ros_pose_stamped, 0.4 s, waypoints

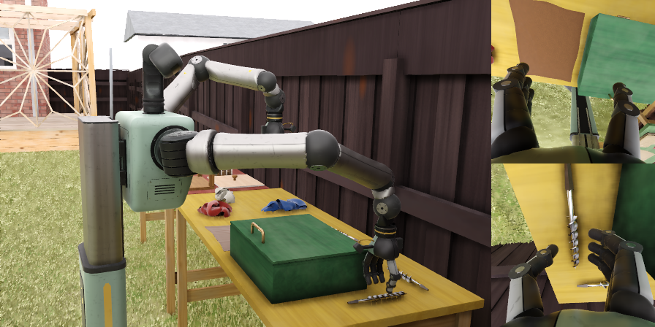R 622 -401 56, 1 -1 -100, 10 99 -1, 47, tips 0 -33 145, 23 32 146, 0 32 146, -23 32 146. L 542 141 337, 0 0 -100, 0 -100 0, 126, tips 0 76 145, 23 -74 147, 0 -74 147, -23 -74 147. Base. Camera -266 -1381 634, 41 90 -18, 91 -41 1
right_pose: {position: {x: 0.6225, y: -0.4009, z: 0.0557}, orientation: {x: 0.051, y: 0.999, z: -0.003, w: 0.004}}
right_gripper: {position: 0.0474}
right_thumb: {thumb_x: 0.0000, thumb_y: -0.0333, thumb_z: 0.1447}
right_index: {index_x: 0.0230, index_y: 0.0317, index_z: 0.1463}
right_middle: {middle_x: 0.0000, middle_y: 0.0317, middle_z: 0.1463}
right_ring: {ring_x: -0.0230, ring_y: 0.0317, ring_z: 0.1463}
left_pose: {position: {x: 0.5415, y: 0.1410, z: 0.3370}, orientation: {x: -1.000, y: 0.000, z: 0.001, w: 0.001}}
left_gripper: {position: 0.1261}
left_thumb: {thumb_x: 0.0000, thumb_y: 0.0757, thumb_z: 0.1449}
left_index: {index_x: 0.0230, index_y: -0.0740, index_z: 0.1466}
left_middle: {middle_x: 0.0000, middle_y: -0.0740, middle_z: 0.1466}
left_ring: {ring_x: -0.0230, ring_y: -0.0740, ring_z: 0.1466}
base: {forward: 0.0000, left: 0.0000, turn_left: 0.000}

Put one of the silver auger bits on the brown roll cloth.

right_pose: {position: {x: 0.6227, y: -0.3993, z: 0.0163}, orientation: {x: 0.055, y: 0.998, z: -0.003, w: 0.004}}
right_gripper: {position: 0.0481}
right_thumb: {thumb_x: 0.0000, thumb_y: -0.0338, thumb_z: 0.1448}
right_index: {index_x: 0.0230, index_y: 0.0321, index_z: 0.1463}
right_middle: {middle_x: 0.0000, middle_y: 0.0321, middle_z: 0.1463}
right_ring: {ring_x: -0.0230, ring_y: 0.0321, ring_z: 0.1463}
left_pose: {position: {x: 0.5416, y: 0.1409, z: 0.3369}, orientation: {x: -1.000, y: 0.000, z: 0.001, w: 0.000}}
